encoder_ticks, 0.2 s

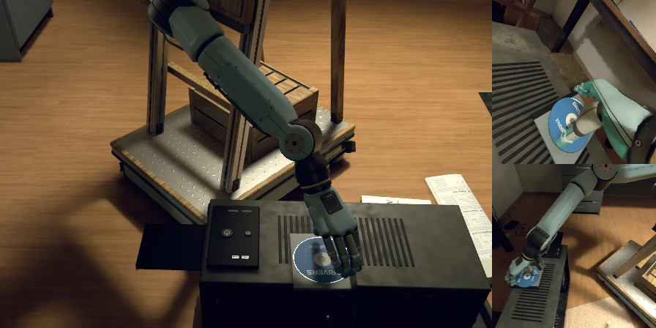R joints -59 89 50 47 92 -27 -138, 446 792 548, 2 6 -100, 21 98 6, 96, tips 15 -12 123, 21 106 124, 4 106 125, -13 107 122, -28 104 102. Torso joints 460. Camera 1060 1170 1367, -52 -55 -65, -73 69 1
1378,3059,2614,2581,3089,1744,475,96,15,-12,123,21,106,124,4,106,125,-13,107,122,-28,104,102,460

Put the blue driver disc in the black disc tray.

1371,3067,2614,2570,3089,1745,473,96,15,-12,123,21,106,124,4,106,125,-13,107,122,-28,104,102,460
